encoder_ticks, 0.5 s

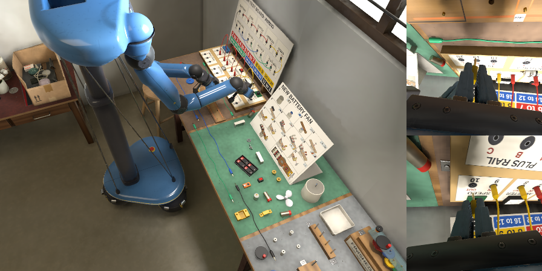R joints -4 16 81 14 -60 -21, 667 -134 84, 59 24 -77, -37 93 0, 10. L joints -40 5 97 -17 -66 27, 514 -69 91, 62 -17 -77, 26 97 0, 10. Torso joints 729. Base. Camera -54 -1194 1339, 23 56 -80, 93 -37 0
2008,2229,2974,2204,1370,1805,10,1594,2101,3156,1852,1299,2351,10,729,0,0,2048

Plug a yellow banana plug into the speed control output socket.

2004,2241,2928,2206,1405,1799,0,1595,2101,3157,1853,1299,2350,0,729,0,0,2048
